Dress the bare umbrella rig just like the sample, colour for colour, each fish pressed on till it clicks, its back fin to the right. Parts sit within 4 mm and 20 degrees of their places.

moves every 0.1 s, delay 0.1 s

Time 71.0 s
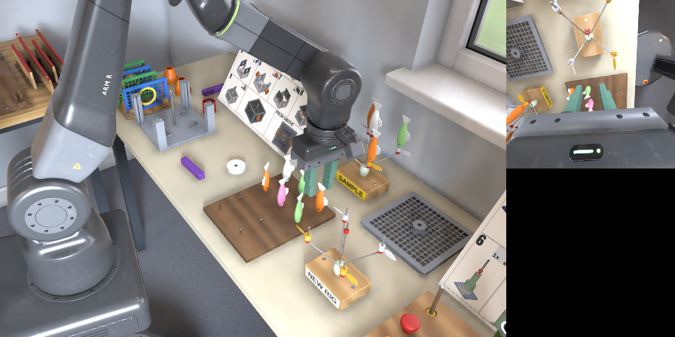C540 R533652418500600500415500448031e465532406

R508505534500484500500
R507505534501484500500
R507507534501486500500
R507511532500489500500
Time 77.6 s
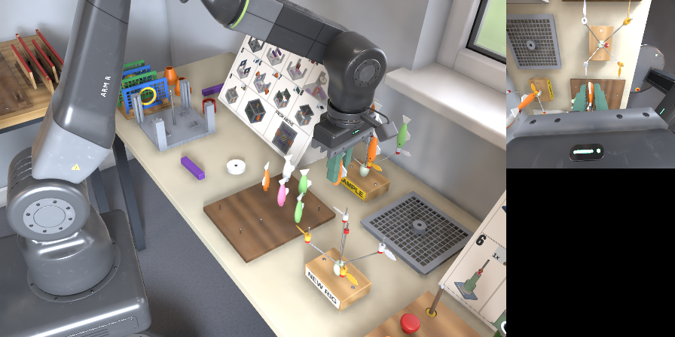C540 R540643415500600501423500436012e465531403

R500500460500505500500
R500500460500505500500
R499499461500504500500
R499499462499502499500
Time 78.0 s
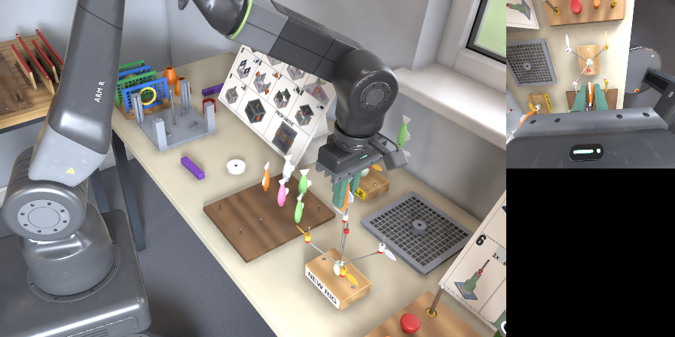C540 R541643396499600501418500443012e465530396

R499502463499501499500
R499507467
R499513479
R500517490
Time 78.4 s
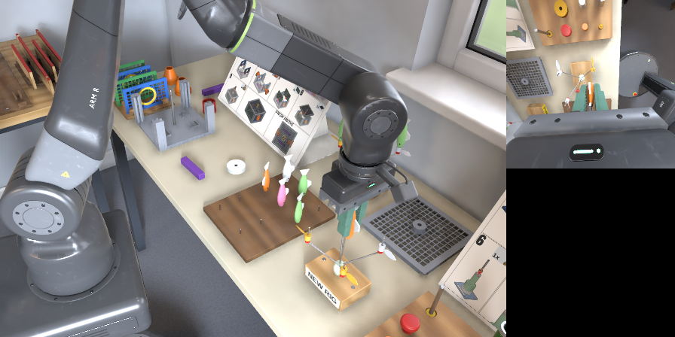C540 R541644380500600500417500445012e467530390

R499516497
R498511500
R498505501
hold
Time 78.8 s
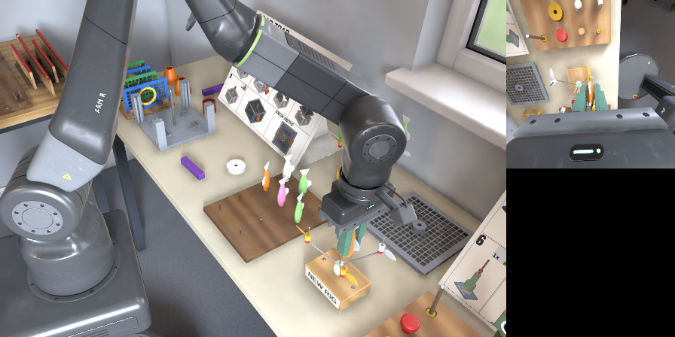C540 R541651377500600500417500445012e471532389

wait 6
R499499501
hold
hold
hold
R499500500
R499503500
